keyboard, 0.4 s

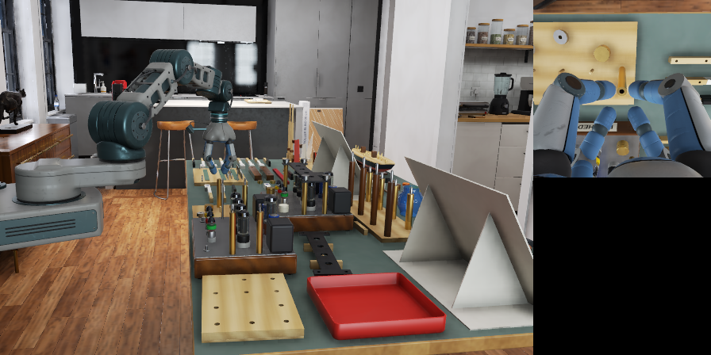R -156 321 1634, 0 100 0, 58 0 81, 29, tips 0 -24 157, 24 0 157, 0 24 157, -24 0 157. Base. Camera 470, 0 21 98, 100 -2 0

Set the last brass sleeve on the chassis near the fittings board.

> f7 w1
